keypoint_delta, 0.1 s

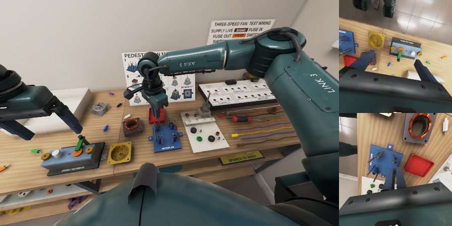R -56 346 337, 1 100 0, -64 0 77, 7. L -307 245 176, 0 100 1, -99 0 -16, 110. Base. Head -10 45. Camera 474, 0 71 71, 100 0 0

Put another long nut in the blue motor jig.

R499537500495500503501500496 L500500500 B500500500 E500500
